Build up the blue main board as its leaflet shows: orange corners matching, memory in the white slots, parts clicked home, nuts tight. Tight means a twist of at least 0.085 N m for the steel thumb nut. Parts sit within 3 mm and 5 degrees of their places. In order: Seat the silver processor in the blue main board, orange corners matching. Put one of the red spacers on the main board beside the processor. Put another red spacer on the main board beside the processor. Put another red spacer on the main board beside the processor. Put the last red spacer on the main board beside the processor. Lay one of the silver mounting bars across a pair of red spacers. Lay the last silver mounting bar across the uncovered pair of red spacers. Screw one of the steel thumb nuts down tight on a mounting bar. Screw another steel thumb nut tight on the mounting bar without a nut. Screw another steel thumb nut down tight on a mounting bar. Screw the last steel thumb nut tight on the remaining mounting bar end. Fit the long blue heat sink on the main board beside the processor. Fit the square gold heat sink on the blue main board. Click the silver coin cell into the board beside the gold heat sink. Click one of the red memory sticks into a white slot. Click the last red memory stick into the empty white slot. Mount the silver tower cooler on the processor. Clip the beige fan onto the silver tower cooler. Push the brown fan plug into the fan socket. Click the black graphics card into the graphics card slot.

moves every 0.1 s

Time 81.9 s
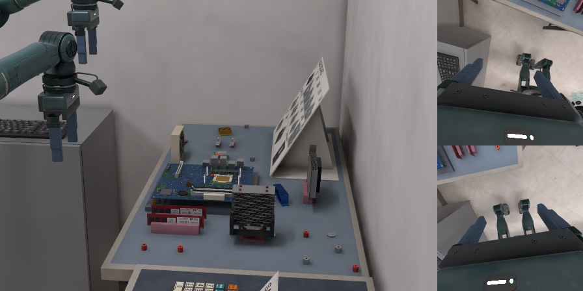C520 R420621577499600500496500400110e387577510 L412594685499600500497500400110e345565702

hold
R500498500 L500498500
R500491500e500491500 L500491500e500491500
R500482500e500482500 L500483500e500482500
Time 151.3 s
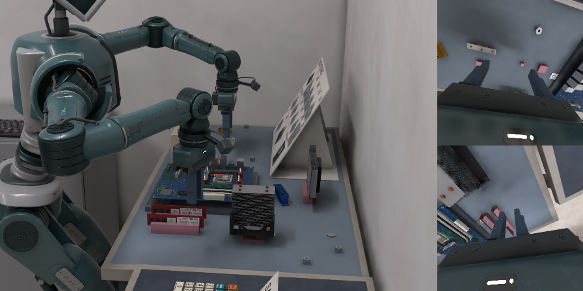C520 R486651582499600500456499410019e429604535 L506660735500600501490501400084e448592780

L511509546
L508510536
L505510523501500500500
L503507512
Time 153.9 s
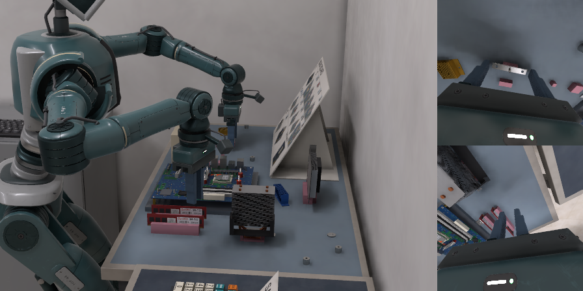C520 R486651582499600500456499410019e429603535 L510674751499600501490501400084e445599783

L500500500500500500460
L500500500500500500460
L500500500500500500460
L500500500500500500460
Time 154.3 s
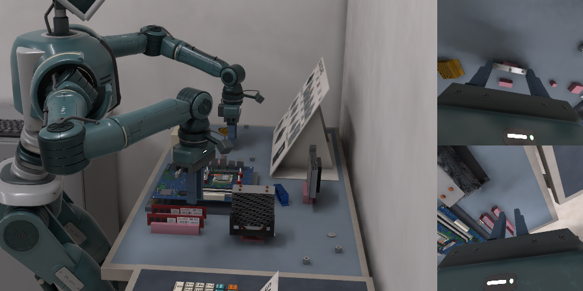C520 R486651582499600500456499410019e429603535 L510674751499600501490501400071e445599783

L500500500500500500490
L500500500500500500490
L500500500500500500490
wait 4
L500492497
L501484492
L501481478
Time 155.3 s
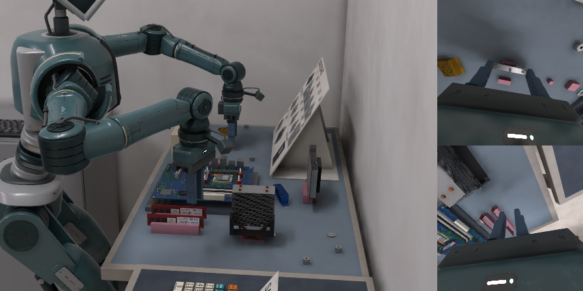C520 R486651582499600500456499410019e429603535 L510671749499600501490501400071e446598783

L501482462
L501482452e518490482
L502483448e520489478
L502485447e521491475
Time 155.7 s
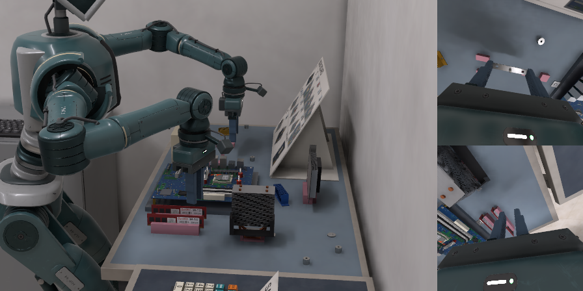C520 R486651582499600500456499410019e429603535 L511664731500600501490501400071e453594775

L501487447e521495473
L501488446499500500500e521494470
L501491445
L501493446
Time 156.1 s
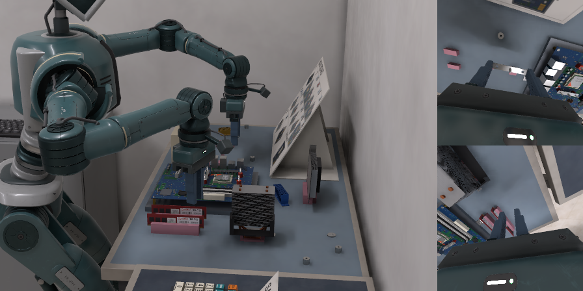C520 R486651582499600500456499410019e429603535 L511659708499600501490501400071e462592763

L501495446
L502497446
L502499445e515500456
L501501444e513501453
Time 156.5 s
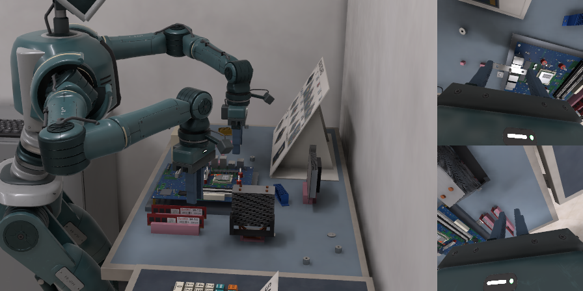C520 R486651582499600500456499410019e429603535 L512657685499600501490501400071e470592745

L501503446e510503452
L501505449e506507455
L501506455e503506458
L500508470
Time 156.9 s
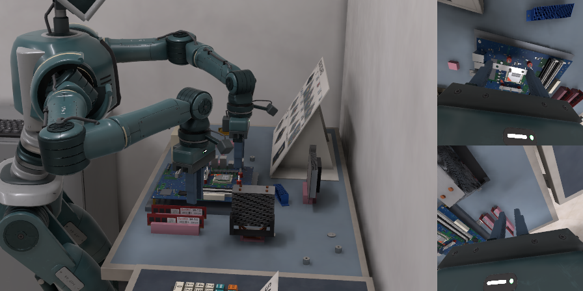C520 R486651582499600500456499410019e429603535 L513659663499600501490501400071e473594725

L500510485
L501507495
hold
hold
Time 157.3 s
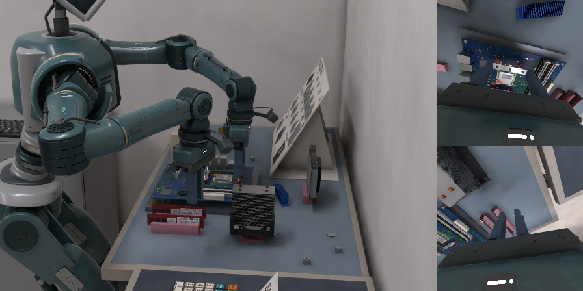C520 R486651582499600500456499410019e429603535 L513662659500600501490501400071e473596721

hold
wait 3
L500503501
L500506501
L500507501
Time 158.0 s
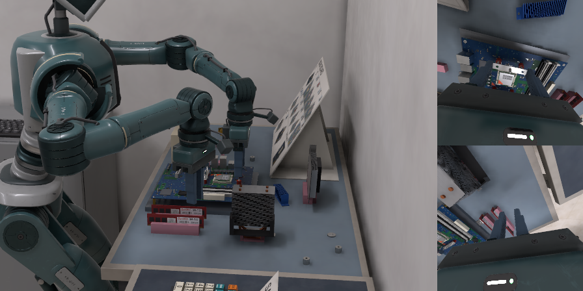C520 R486651582499600500456499410019e429603535 L513663659500600501490501400071e473597721

L500506500
hold
L500501500
hold
hold
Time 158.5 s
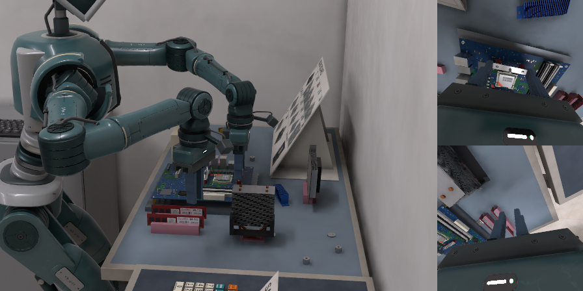C520 R486651582499600500456499410019e429603535 L513665659500600501490501400071e473598721

L500504500
L500507500
hold
L500502500
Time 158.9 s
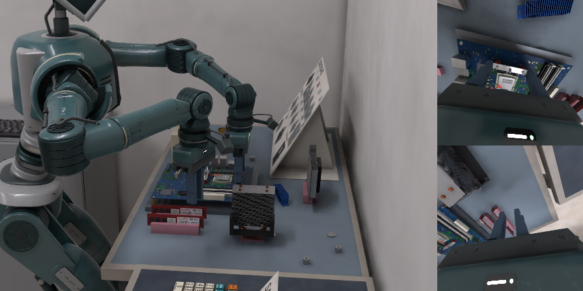C520 R486651582499600500456499410019e429603535 L513667659500600501490501400071e473599721

hold
hold
R503495499500500500510 L500500500500500500510
R508491497 L500500500501500500509
R521496493500499500500
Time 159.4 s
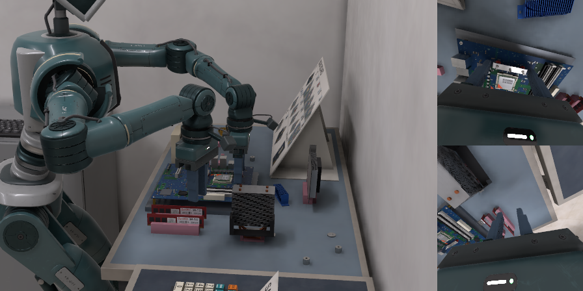C520 R489649581499600500456499410029e431602535 L513667659500600502490501400080e473599721

R534506489500498500500 L500499500500500500500
R542512486500498500500 L500493500
R545514485500498500500 L500486501
R546514485500498499500 L499481506
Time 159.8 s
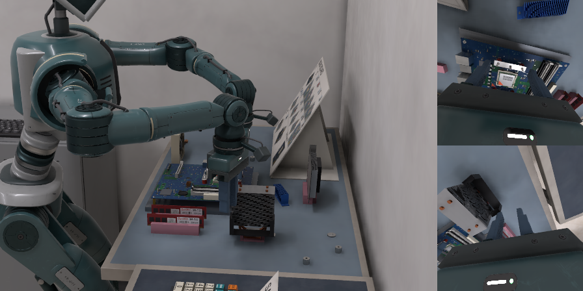C520 R507654575498600500459499409029e441595537 L513663660500600501490501400080e473597721

R545514485500498499500 L497481514
R546514485500498499500 L493484529e499486531
R547515485500498500500 L490488544e495485547
R546515485500498500500 L489491552
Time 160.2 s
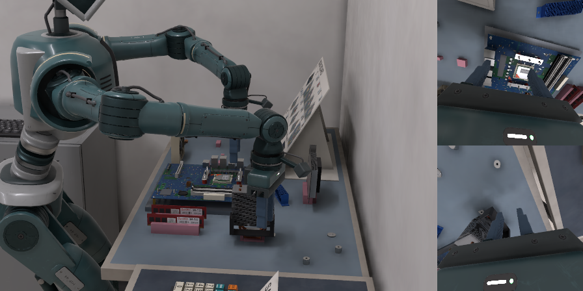C520 R526660569498600500462499408029e456590544 L510656674500600501490501400080e472592734

R546515485500498499500 L488492554
R542514486500498499500 L488492554
R537513488500498499500 L487492555
R526512492 L488492554e477492546
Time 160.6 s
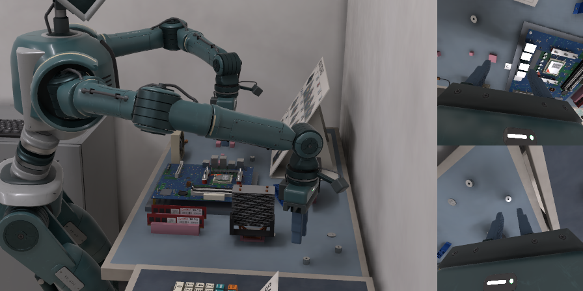C520 R543666564498600501464500407029e470591555 L504653697500600501490501400080e465589757

R515511495 L488492555e473492545
R506507497 L487492554e471495542
L487492555e469496539
L489493552501500500500
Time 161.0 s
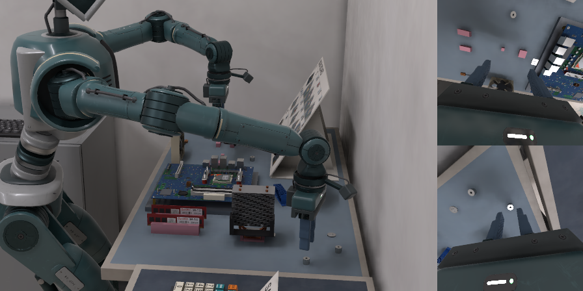C520 R546668563499600500464500407029e474593559 L499649720500600501490501400080e452587775

L490494547
L492499533
L495503520
L498504509
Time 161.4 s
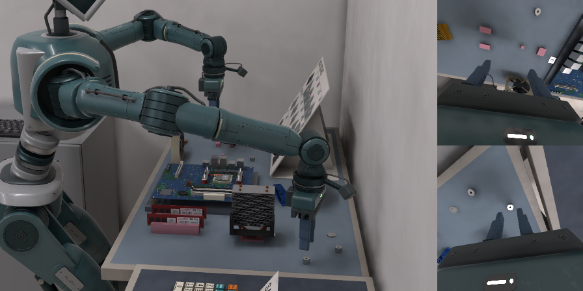C520 R546668563499600500464500407029e474593559 L496649733500600501490501400080e443587784

hold
L500500500
hold
R500501500
R500507499
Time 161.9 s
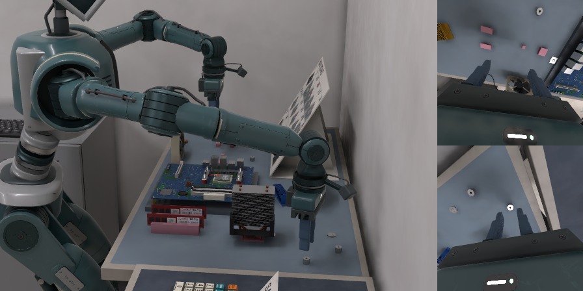C520 R546669563499600500464500407029e474593559 L495649733500600501490501400080e442588785

R501513498
R501518499
R501518500
R500516500
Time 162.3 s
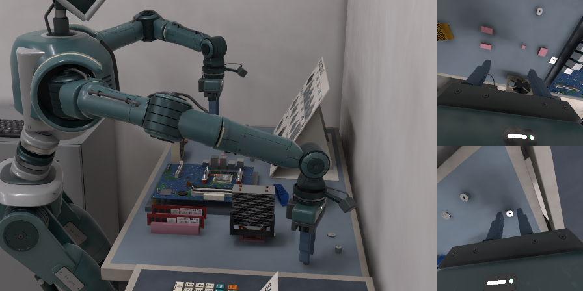C520 R546676562499600500464500407029e475596560 L496649733500600501490501400080e442588784

R500511500
R500505500
hold
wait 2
R500500500500500500471
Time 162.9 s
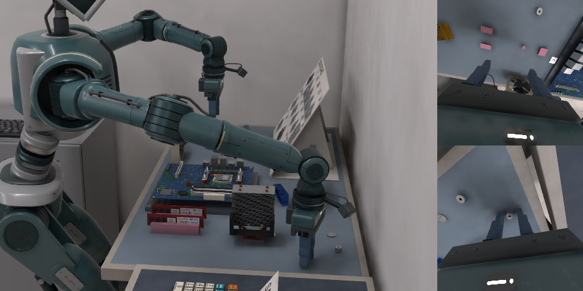C520 R546678562499600500464500407029e476597560 L496649733500600501490501400080e442588784

hold
hold
hold
hold
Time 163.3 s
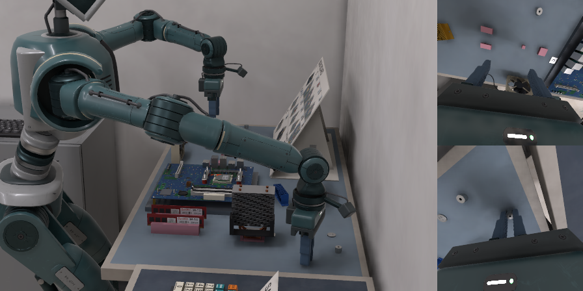C520 R546678562499600500464500407013e476597560 L496649733500600501490501400080e442588784

hold
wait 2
R500492503500499500500
R501485509500497500500
R503483525500491500500
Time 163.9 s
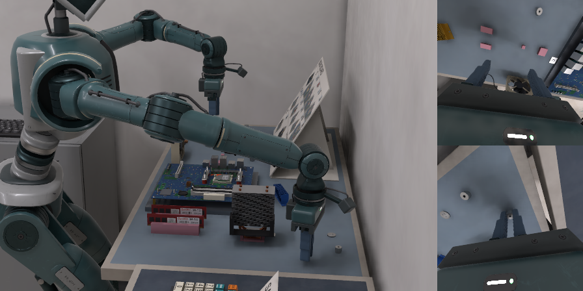C520 R546675564499600500466500406013e475596560 L496649733500600501490501400080e442588784

R505485541500486500500
R505486551500483500500e510488513
R504487555500482500500
R502488556500480500500
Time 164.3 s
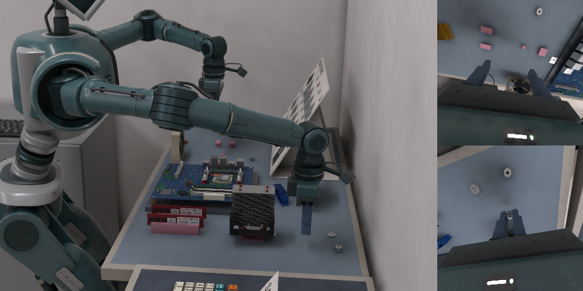C520 R548669584499600500489500401013e479592565 L496649733500600501490501400080e442587784

R498489555500480500500
R494489555500479500500
R489489554500478500500
R484490553501477500500e507489514
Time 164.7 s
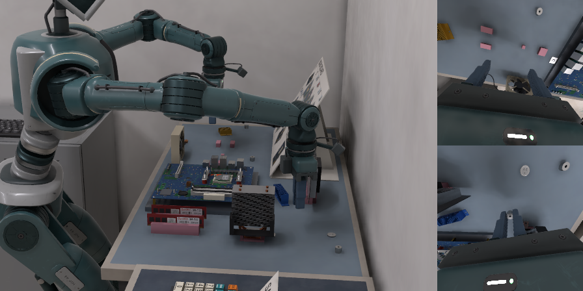C520 R545664607499600500520500402013e483589571 L496649733500600501490501400080e442587784

R479491552501477500500
R473492548500477500500
R467493546500477500500
R463495542500477500500
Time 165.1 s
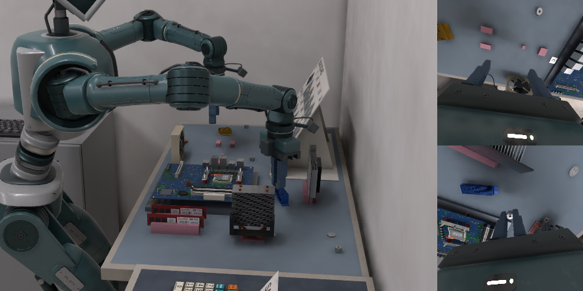C520 R534661628500600500552500415013e485585576 L496649733500600501490501400080e442588784

R459497539500477501500
R456497534500479501500e501492505
R453498531501479501500e501491506
R450499527501479500500
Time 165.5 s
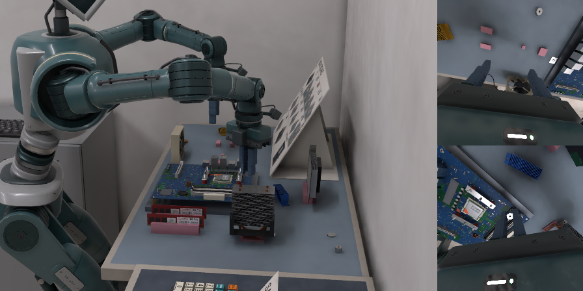C520 R515659643499600500577500436013e485581578 L496649733500600501490501400080e442587784

R449500524500481500500
R450501521500482500500
R456503518500484501500
R469506513500489501500
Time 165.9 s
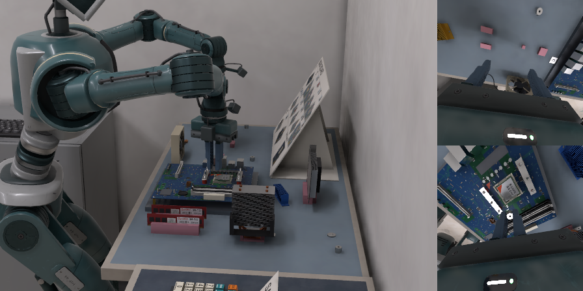C520 R494659652500600500591500459013e486580582 L495649733500600501490501400080e442588784

R484509507500494501500
R494507503
hold
hold
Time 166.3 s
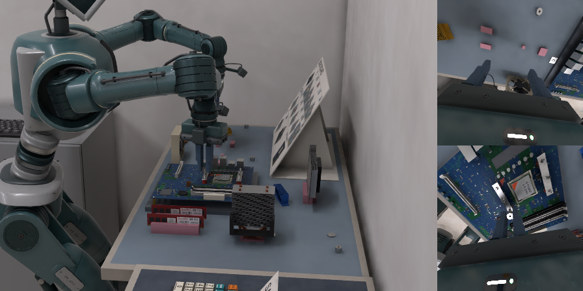C520 R490662654499600500593501464013e488581584 L496649733500600501490501400080e442588784

hold
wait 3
R500503500
R500505500
R500506500
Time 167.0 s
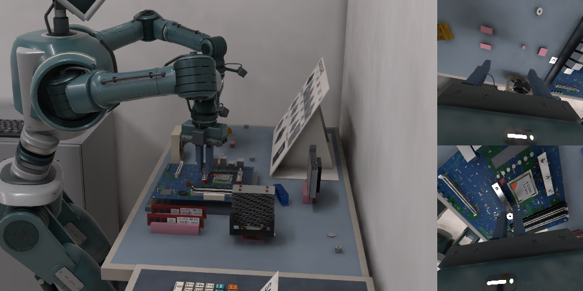C520 R490663654499600500593501464013e488582584 L496649733500600501490501400080e442588784

R500505500
R500503500
hold
hold
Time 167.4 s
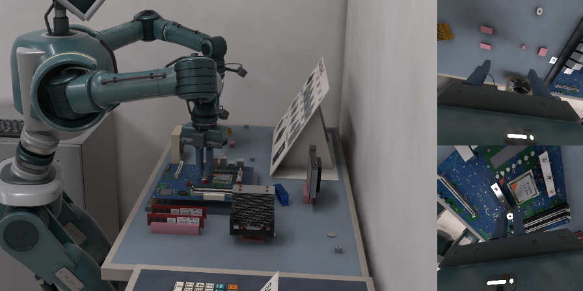C520 R490664654499600500593501464013e488582584 L496649733500600501490501400080e442588784

R500503500
R500506500500503500500e501499503
R500504500500522500500e500497502
R500502499500543500500e500499502
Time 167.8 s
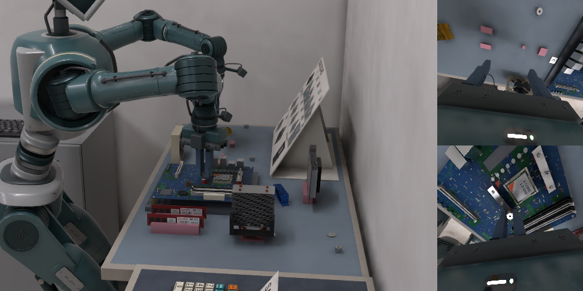C520 R490665654499600500584501445013e488582585 L495650733500600501490501400080e442588784

R500502499500554500500
R500502499500556500500
R500502499500556500500e500498503
R500502499500556500500
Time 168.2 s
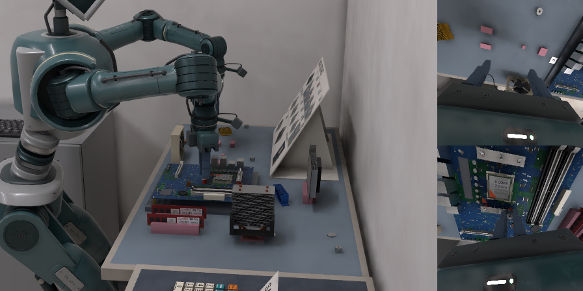C520 R490665654499600500518500402013e488581585 L495649733500600501490501400080e442587784

R500502499500555500500
R500502499500556500500e500498501
R500502499500557500500
R500502499500556500500
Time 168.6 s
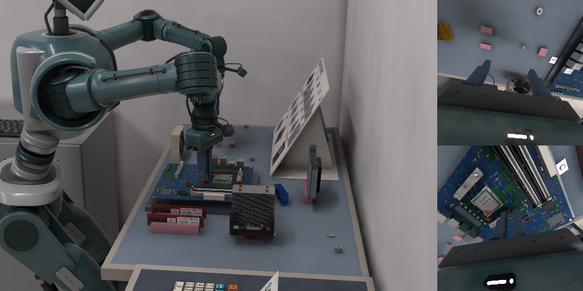C520 R490665654499600500440499420013e488580585 L495649733500600501490501400080e442587784

R500502499500555500500e500498503
R500502499500555500500
R500502499500556500500
R500502499500555500500e500498502
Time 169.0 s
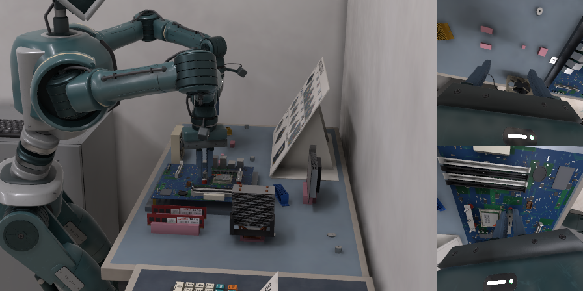C520 R490665654499600500401499488013e488579586 L495649733500600501490501400080e442587784

R500502499500556500500
R500502499500556500500e499495501
R500502499500556500500
R500502499500555500500
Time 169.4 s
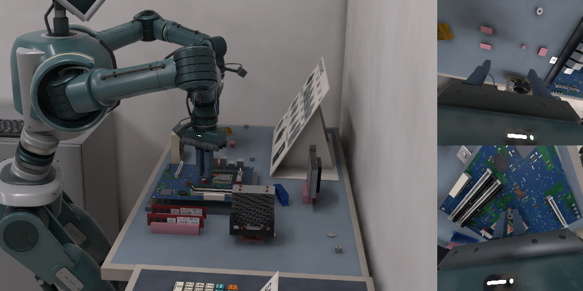C520 R490666654499600500423499563013e488578587 L495649733500600501490501400080e442588784

R500501499500556500500
R500501499500557500500e500496503
R500501499500557500500
R500501499500555500500
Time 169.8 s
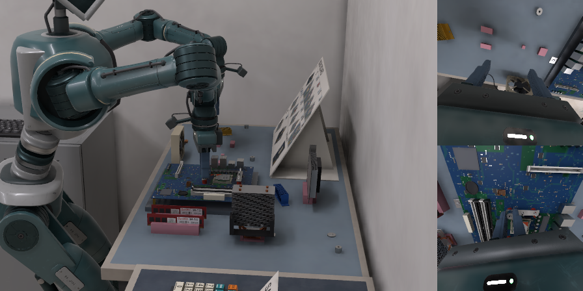C520 R490666654499600500494500600013e488576587 L496649733500600501490501400080e442587784

R500501499500554500500e499495503
R500501499500555500500
R500501499500555500500
R500501499500555500500
